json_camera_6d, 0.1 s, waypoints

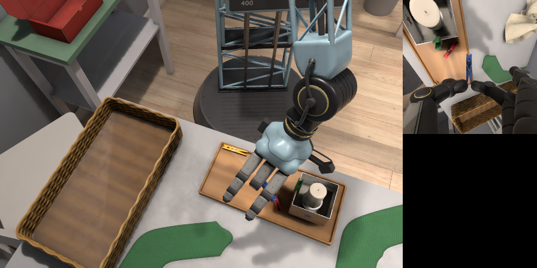R 138 100 782, -26 62 74, -58 52 -63, 5, tips 0 -16 158, 30 94 176, 0 12 160, -30 95 176. Camera 889, -9 -49 -87
{"arm": {"position": [0.138, 0.100, 0.782], "rotation": [0.777, 0.590, -0.222, -0.576, 0.521, -0.630], "gripper": 0.005, "thumb": [0.000, -0.016, 0.158], "index": [0.030, 0.094, 0.176], "middle": [0.000, 0.012, 0.160], "ring": [-0.030, 0.095, 0.176]}}

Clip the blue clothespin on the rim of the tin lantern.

{"arm": {"position": [0.170, 0.109, 0.762], "rotation": [0.763, 0.646, 0.013, -0.490, 0.592, -0.640], "gripper": 0.000, "thumb": [0.000, -0.011, 0.156], "index": [0.030, 0.094, 0.176], "middle": [0.000, 0.006, 0.157], "ring": [-0.030, 0.095, 0.176]}}
